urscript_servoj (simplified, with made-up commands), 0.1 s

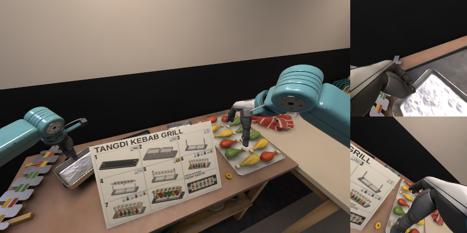R joints 70 55 -46 126 57 -97 55, 476 -248 261, 0 0 -100, 100 0 0, 96, tips 15 -12 123, 21 106 124, 4 106 125. L joints 67 50 -62 86 49 -89 77, 553 365 104, -17 -18 -97, -66 -71 25, 0, tips 15 -40 124, 21 -54 125, 4 -53 126. Torso joints 322. Base. Head -6 36. Camera 150 -9 572, 80 -8 -59, -10 -99 0
right: servoj([1.2222, 0.9659, -0.8031, 2.1962, 0.9931, -1.6907, 0.9593])
right: rq_move(0)
right: set_thumb([0.015, -0.012, 0.123])
right: set_index([0.021, 0.106, 0.124])
right: set_middle([0.004, 0.106, 0.125])
left: servoj([1.1771, 0.8741, -1.0738, 1.5049, 0.8579, -1.5568, 1.3515])
left: rq_move(255)
left: set_thumb([0.015, -0.040, 0.124])
left: set_index([0.021, -0.054, 0.125])
left: set_middle([0.004, -0.053, 0.126])
set_torso([0.322])
set_base([0.000, 0.000, 0.0000])
set_head([-0.1010, 0.6346])

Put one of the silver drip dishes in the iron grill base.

right: servoj([1.2229, 0.9663, -0.8020, 2.1959, 0.9950, -1.6908, 0.9588])
left: servoj([1.2451, 0.7964, -1.1187, 1.3294, 0.8941, -1.4457, 1.1314])
left: rq_move(254)
left: set_thumb([0.016, -0.050, 0.121])
left: set_index([0.020, -0.048, 0.123])
left: set_middle([0.004, -0.051, 0.124])
